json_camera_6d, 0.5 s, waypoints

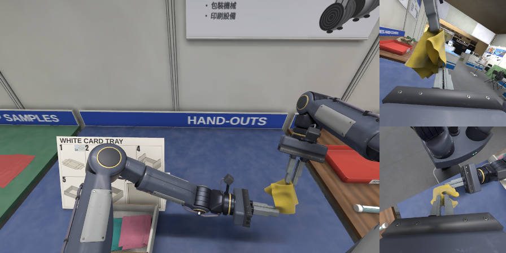R 300 156 522, -23 97 11, -91 -26 32, 8. L 256 259 539, 98 10 -17, -19 33 -92, 2. Base. Camera 1511, 0 -80 -61
{"right": {"position": [0.300, 0.156, 0.522], "rotation": [-0.333, 0.026, -0.943, -0.914, -0.255, 0.316], "gripper": 0.008}, "left": {"position": [0.256, 0.259, 0.539], "rotation": [0.033, -0.940, -0.341, -0.195, 0.328, -0.924], "gripper": 0.002}, "base": [0.000, 0.000, 0.000]}

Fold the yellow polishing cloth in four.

{"right": {"position": [0.298, 0.152, 0.529], "rotation": [-0.391, -0.025, -0.920, -0.871, -0.314, 0.378], "gripper": 0.005}, "left": {"position": [0.244, 0.242, 0.534], "rotation": [0.146, -0.899, -0.414, -0.147, 0.394, -0.907], "gripper": 0.000}, "base": [0.000, 0.000, 0.000]}
